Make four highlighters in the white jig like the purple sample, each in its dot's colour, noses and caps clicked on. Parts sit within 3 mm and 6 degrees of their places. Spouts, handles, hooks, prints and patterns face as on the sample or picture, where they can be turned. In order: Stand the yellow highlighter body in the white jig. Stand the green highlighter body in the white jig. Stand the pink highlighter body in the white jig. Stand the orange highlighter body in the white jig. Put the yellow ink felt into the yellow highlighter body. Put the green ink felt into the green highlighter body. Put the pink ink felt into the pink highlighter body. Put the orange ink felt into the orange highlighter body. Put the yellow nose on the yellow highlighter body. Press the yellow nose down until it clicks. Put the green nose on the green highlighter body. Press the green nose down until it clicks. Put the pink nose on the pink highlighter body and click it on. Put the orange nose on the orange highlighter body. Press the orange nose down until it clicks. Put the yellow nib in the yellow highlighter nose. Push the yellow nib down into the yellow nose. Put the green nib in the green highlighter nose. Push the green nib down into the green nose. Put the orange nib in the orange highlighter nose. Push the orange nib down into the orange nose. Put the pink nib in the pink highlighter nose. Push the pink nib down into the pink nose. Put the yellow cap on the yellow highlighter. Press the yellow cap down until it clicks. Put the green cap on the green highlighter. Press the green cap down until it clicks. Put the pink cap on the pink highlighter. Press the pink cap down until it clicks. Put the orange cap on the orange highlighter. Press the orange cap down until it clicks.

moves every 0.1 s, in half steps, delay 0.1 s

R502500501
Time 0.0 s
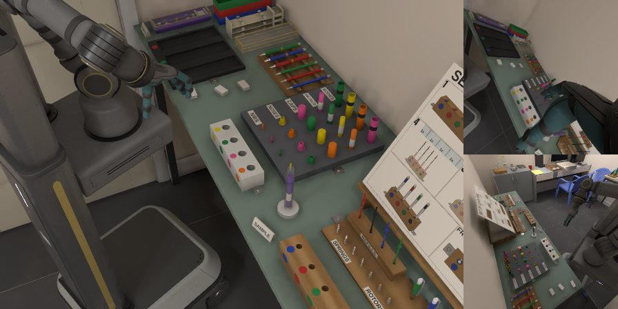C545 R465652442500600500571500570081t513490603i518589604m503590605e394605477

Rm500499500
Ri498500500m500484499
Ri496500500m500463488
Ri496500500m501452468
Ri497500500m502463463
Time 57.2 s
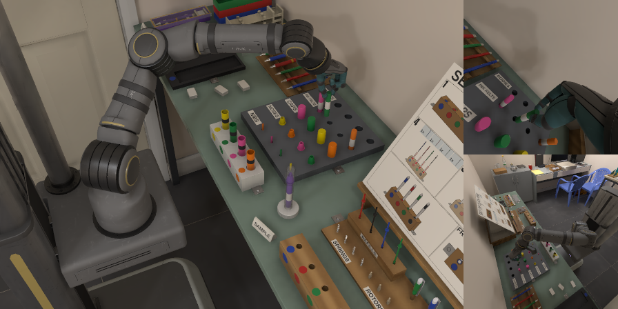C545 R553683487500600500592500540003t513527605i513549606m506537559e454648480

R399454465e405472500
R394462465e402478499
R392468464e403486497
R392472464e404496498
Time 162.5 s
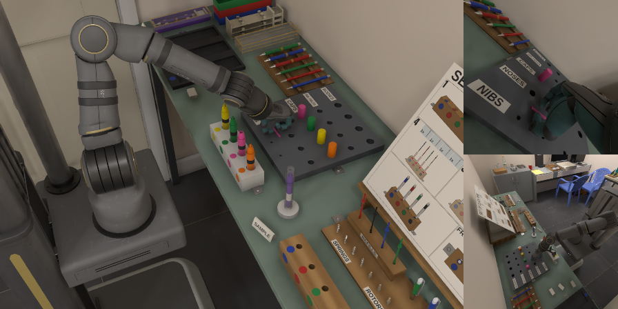C545 R523710480499600505594499533006t514526591i515553592m505536562e430629466

R496504507498478499500
R498504504
R502504501
hold
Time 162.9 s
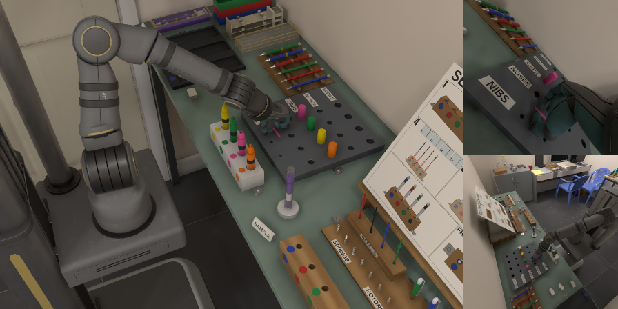C545 R523711482500600504590499544006t514526591i515553592m505536562e432627462

R501502498
hold
hold
Rt501500500
R500504500
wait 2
Rt500501501i500498501
Rt500504501i500496501
hold
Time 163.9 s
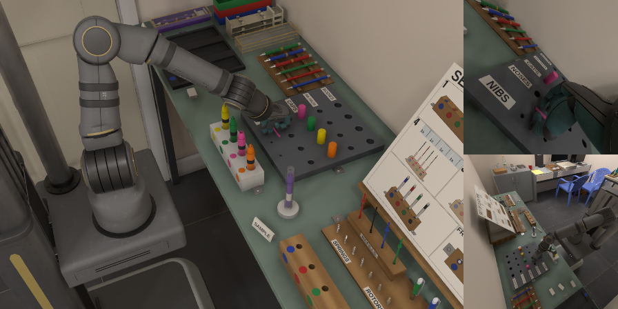C545 R523711482500600504590499543005t515527590i515552591m505536562e432627462

Ri500495500
Rt500502500i501495500
Rt500502500
R503502499t500502500i501496500
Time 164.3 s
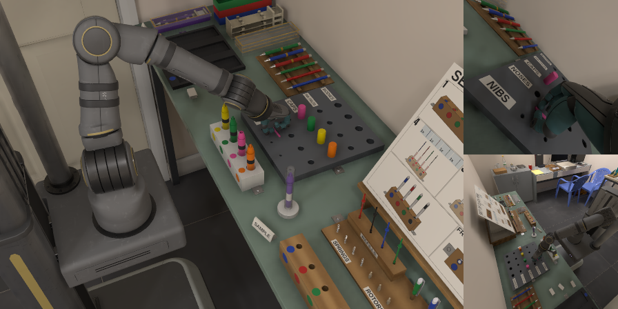C545 R523711482500600504590499543000t515531590i516547591m505536562e432627462

Rt500503500i500496500
Rt500499500i499500500
R500504500t500502498i500498498m500500498
Rm501500497
Rt501504499i501497499
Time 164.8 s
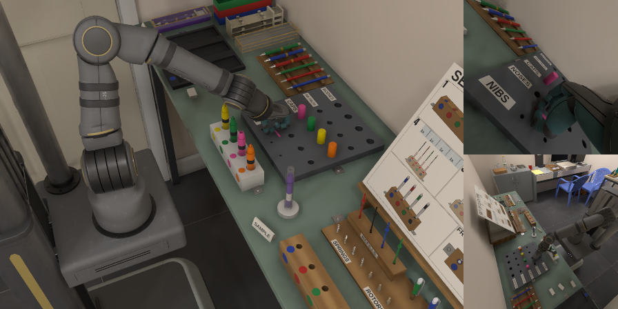C545 R523711482500600504590499544000t515531590i516545591m505536562e432627462

Rm500500497
Rm500500497
hold
hold
